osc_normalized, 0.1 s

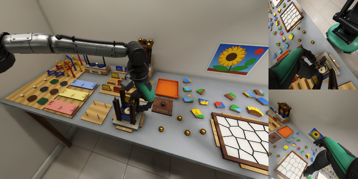R 408 -364 418, 1 0 -100, 100 -1 1, 96, tips 15 -12 123, 21 106 124, 4 106 125, -13 107 122, -28 104 102. L 440 57 107, 7 46 -88, 9 88 47, 27, tips 15 -26 125, 24 -68 125, 7 -67 125, -10 -40 66, -22 -40 59. Base. Head 9 33. Camera 162 13 459, 72 13 -68, 15 -99 -3

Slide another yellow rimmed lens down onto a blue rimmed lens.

[0.000, 0.000, 0.000, 0.000, 0.000, 0.000, -1.00, 0.000, 0.000, 0.000, 0.000, 0.000, 0.000, 0.000, 0.000, 0.000, 0.000, 0.000, 0.000, 0.000, 0.000, 0.000, 0.001, -0.001, 0.093, 0.000, 0.000, 0.000, 0.43, 0.000, 0.000, 0.000, 0.000, 0.000, 0.000, 0.000, 0.000, 0.000, 0.000, 0.000, 0.000, 0.000, 0.000, 0.000, 0.000, 0.000, 0.000, 0.000, 0.000]
